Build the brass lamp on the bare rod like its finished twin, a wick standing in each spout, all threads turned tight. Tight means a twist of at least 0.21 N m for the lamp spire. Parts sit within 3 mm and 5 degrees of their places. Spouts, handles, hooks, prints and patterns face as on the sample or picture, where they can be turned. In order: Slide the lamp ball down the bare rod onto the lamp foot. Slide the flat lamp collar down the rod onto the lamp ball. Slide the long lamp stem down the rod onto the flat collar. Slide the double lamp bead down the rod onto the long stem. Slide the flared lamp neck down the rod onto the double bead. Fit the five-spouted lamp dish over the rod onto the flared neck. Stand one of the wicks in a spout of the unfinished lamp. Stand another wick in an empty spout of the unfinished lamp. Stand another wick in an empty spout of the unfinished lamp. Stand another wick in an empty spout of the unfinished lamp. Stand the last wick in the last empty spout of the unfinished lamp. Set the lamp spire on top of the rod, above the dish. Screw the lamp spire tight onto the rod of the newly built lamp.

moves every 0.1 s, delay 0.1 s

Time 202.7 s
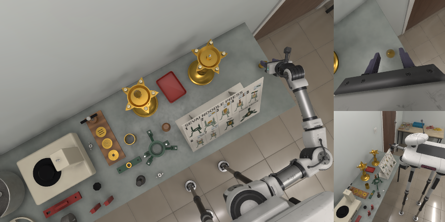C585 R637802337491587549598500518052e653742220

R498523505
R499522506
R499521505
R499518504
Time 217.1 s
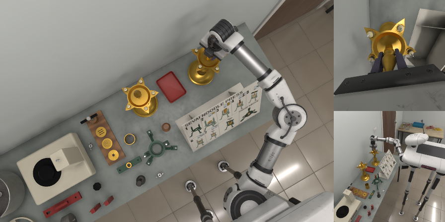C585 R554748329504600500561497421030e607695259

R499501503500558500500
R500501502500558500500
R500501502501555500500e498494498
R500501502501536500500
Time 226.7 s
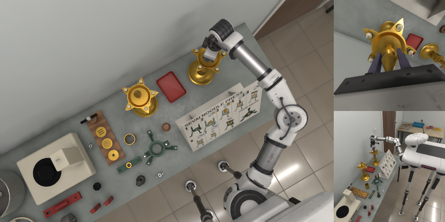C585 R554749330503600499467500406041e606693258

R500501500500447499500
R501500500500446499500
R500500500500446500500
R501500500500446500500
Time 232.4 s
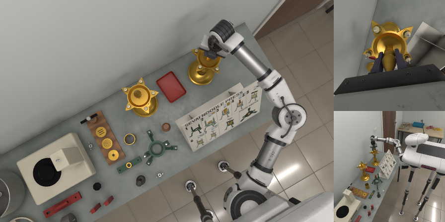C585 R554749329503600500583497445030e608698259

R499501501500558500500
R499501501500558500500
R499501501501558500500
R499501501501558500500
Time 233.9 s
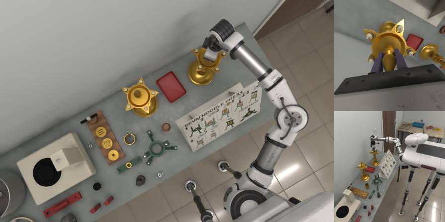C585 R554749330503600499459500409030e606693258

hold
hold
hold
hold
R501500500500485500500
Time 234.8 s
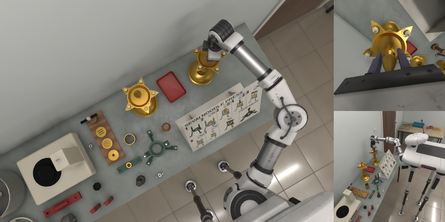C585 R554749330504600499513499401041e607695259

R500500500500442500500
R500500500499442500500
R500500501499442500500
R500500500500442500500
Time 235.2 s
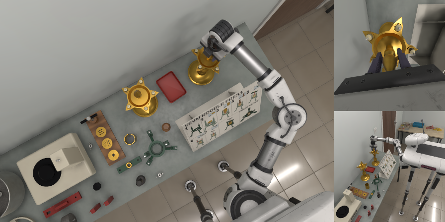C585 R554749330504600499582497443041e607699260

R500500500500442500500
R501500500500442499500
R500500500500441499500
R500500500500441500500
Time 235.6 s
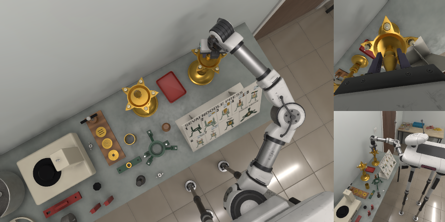C585 R554749330504600500597496522041e608702261

R500500500499442500500
R500500500499442500500
R500501500500442500500
R500501500500442500500
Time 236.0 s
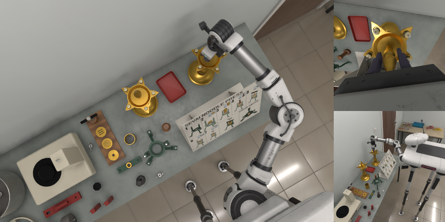C585 R554749330504600499549499587041e608704261

R501500500500442500500
R500499500499442500500
R500500500499442499500
R499500500500442499500
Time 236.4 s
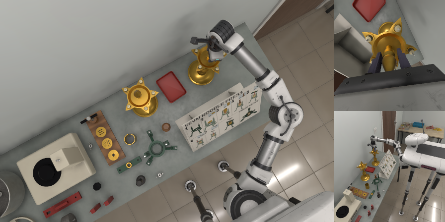C585 R554749330503600500469502595041e608706262

R500500500500442500500
R501500500500442500500
R501500500500442500500
R500500500499441500500
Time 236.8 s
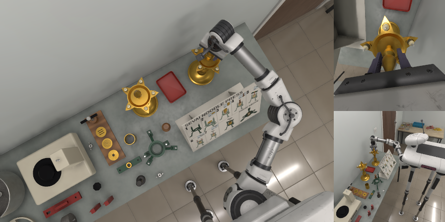C585 R554749330503600500409503541041e609708262

R500500500499442499500
R500501500500456499500
R500500500500479500500
hold
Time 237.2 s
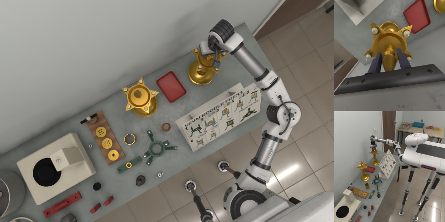C585 R554749330504600500404503472041e609709262

R500500500500500500484
hold
R500500500500500500500
hold
hold
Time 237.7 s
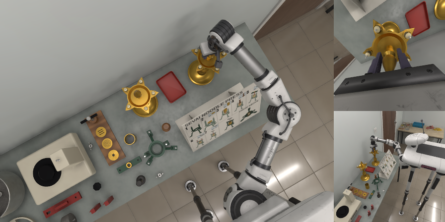C585 R554749330503600500404503471035e609709262

hold
hold
R500500500500514500500
R500500500500537500490
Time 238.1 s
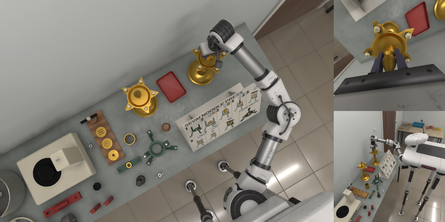C585 R554749330503600500403503477031e609709262

R500500500500553500500
R500500501501558500500
R500500501501558500500
R499500500501558500500
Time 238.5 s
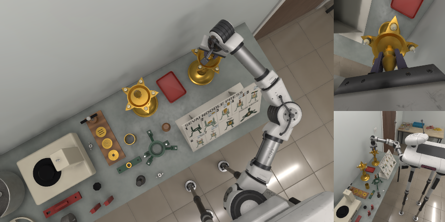C585 R554749330504600500415503553030e609707262

R499500500500558501500
R499500500501558501500e500499500
R499500501501558500500
R499500501501558500500
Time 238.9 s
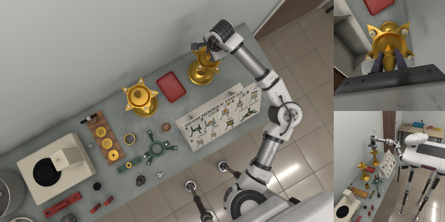C585 R554749330504600499482502598030e608706262

R499500501501558500500
R499500501501559500500
R499500501502559500500
R499500501502558500500
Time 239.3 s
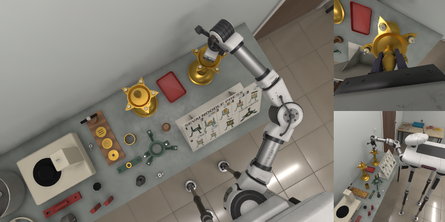C585 R554749329504600499561499579030e608704261

R499500501502558500500
R499500501501558499500
R499500501501558499500
R499500501501558499500
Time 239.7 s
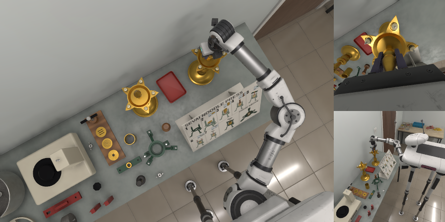C585 R554749329503600499600497508030e608702260

R499500501501558499500
R499500501500558499500
R499500501500558500500
R499500501500559500500
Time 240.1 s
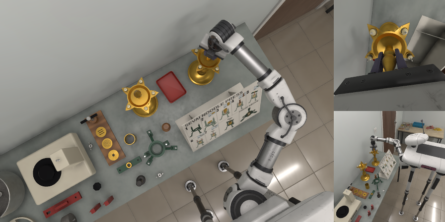C585 R554749329503600499573497432030e608698259

R499500501500559500500
R498500501500558500500
R498500501500558500500
R498500501501558500500
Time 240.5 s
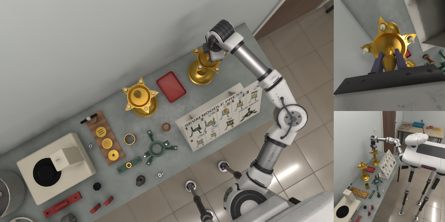C585 R554749330503600499498499400030e607694259

R499500501501544500500e498494499
R499500501500521500500
hold
hold
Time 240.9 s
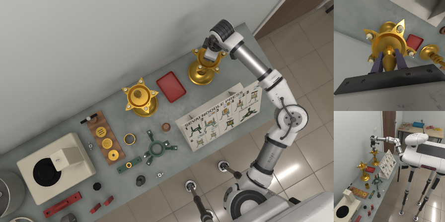C585 R554749330503600499459500409030e606693258

R500500500500500500500
hold
hold
hold
R499500500500500500510
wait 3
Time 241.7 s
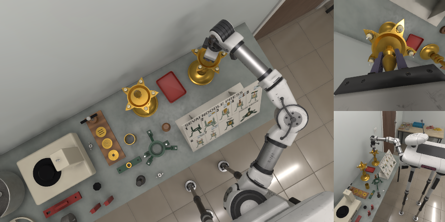C585 R554749330503600499459500409040e606693258

R501500500500497500500
R501500500500480500500
R500500500500460500500
R499501500500449499500
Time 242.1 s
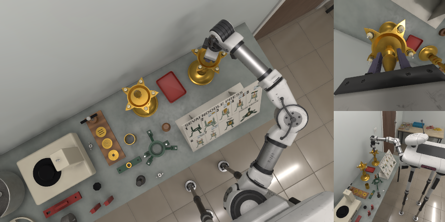C585 R554749330503600499477500403040e607694258

R500501501500446499500
R500500500500445500500
R500499500500445500500
R500500500499446500500
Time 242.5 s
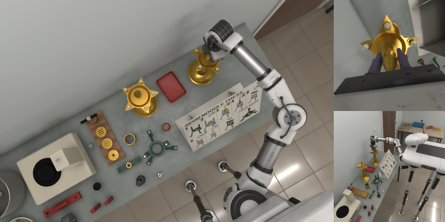C585 R554749330503600500552498414040e608698259

R500500500499446500500
R500500500500446500500
R501500500500446500500
R501500500500446499500
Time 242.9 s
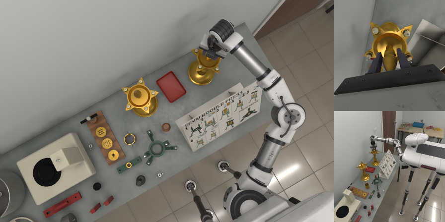C585 R554749330503600499597497475040e608701260

R500500500500445499500
R500500500500445500500
R500501500499446500500
R500500500500446500500
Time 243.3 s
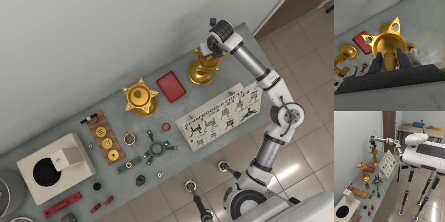C585 R554749330504600500591497542040e608702261

R500500500500446500500
R501500500500446500500
R500500500499446500500
R500500500499445499500
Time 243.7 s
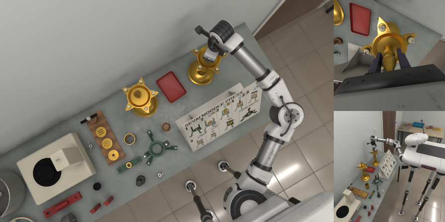C585 R554749330504600500526499597040e609705261

R500500500500445499500
R500500500500446500500
R500500500500448500500
R500500500500465500500
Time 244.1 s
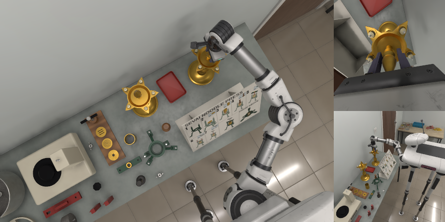C585 R554749330504600500451502587040e609707262

hold
hold
R500500500500500500479
hold
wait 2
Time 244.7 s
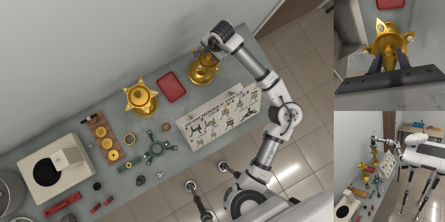C585 R554749330503600500433502574040e609707262

hold
hold
R500500500499502500500
R500500500500519500500
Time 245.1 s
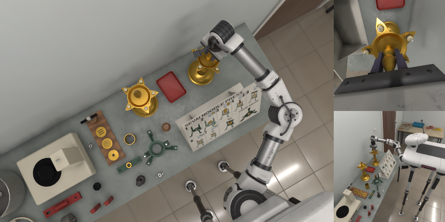C585 R554749330503600500433502575031e609707262

R500500500500539500500
R500500500500550500500
R500500500500553500500
R500500500500553500500
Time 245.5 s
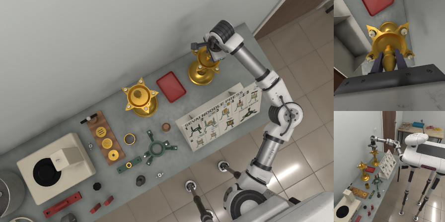C585 R554749330504600500482501598031e609706261

R500500500500553500500
R500500500501553500500
R500500500501553500500
R499500500501553500500e500497499
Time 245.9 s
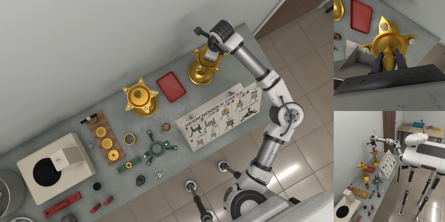C585 R554749329504600499555498584031e609703261

R499500500501553500500
R499500500501553500500
R500500500501553500500
R500501500501553500500
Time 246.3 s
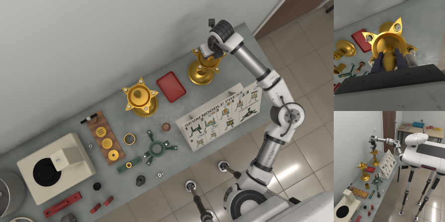C585 R554749329504600499597497523031e608702260

R500501500500553500500
R499501500500553500500
R499501500500553500500
R499501500500553500500
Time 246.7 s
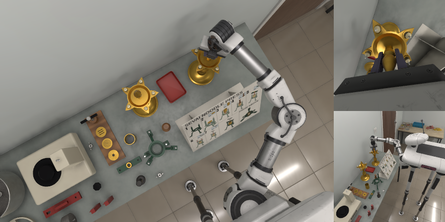C585 R554749329504600499586496450031e608699260

R499501500501552500500
R499501500501545500500
R499501500501535500500
R499501500500526500500
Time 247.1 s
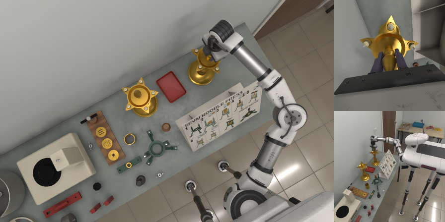C585 R554750329504600499535498406031e607696259

R499501500500520500500
R499501500501512500500
hold
hold
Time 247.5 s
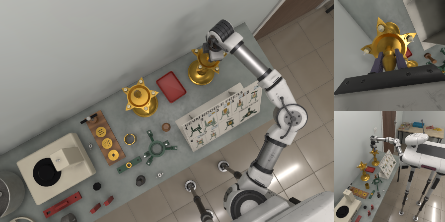C585 R554750329504600499513499401031e607695259

R500500500500500500500
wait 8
R500500500500500500515
hold
hold
hold
hold
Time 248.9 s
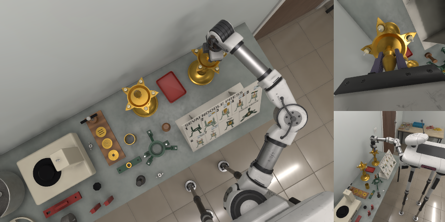C585 R554749329504600499513499401043e607695259

hold
R500496500500501500540
R500489499500501501540
R500478498500500501530
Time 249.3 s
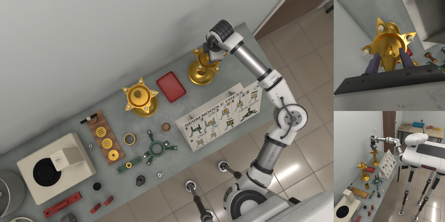C585 R554748329504600499512499401067e607694258

R501465497500500501500
R501456495500500502500
R501451492
R503457482500500501500e506486490
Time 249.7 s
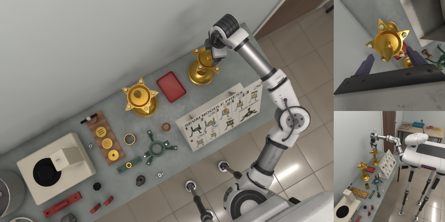C585 R554734328501600499512499401090e606687256

R505468466500500501500e522492485
R509481453e536499481
R510487447e539502479
R510491447e535500477
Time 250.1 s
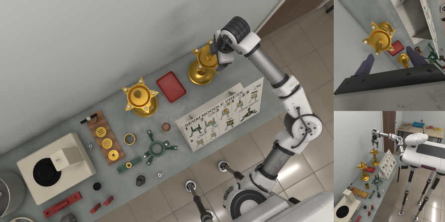C585 R556722313500600500512500401090e618686248

R508493450e529498477
R506495459e523506485
R505497470e516510493
R504499481e510508496
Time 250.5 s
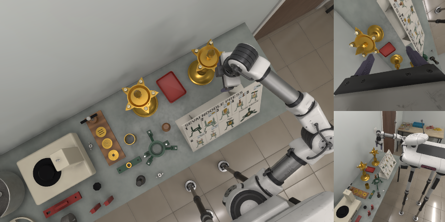C585 R559719294500600500512500401090e628687241

R502499489
R501499494
hold
hold
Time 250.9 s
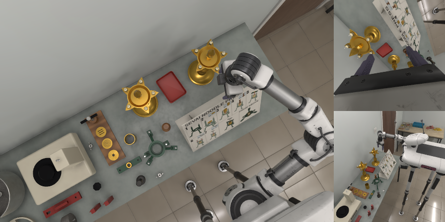C585 R560718290500600499512499401090e629687240

hold
hold
hold
hold
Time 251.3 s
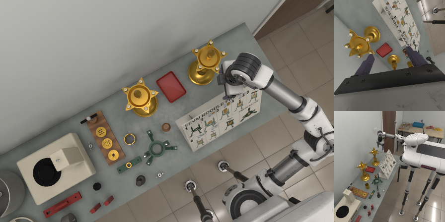C585 R560718290500600499512499401090e629687240

hold
hold
hold
hold
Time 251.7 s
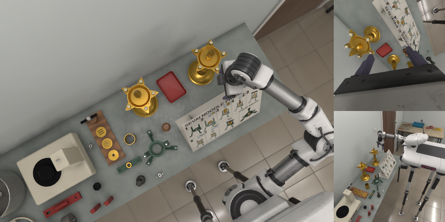C585 R560718290500600499512499401090e629687240

done
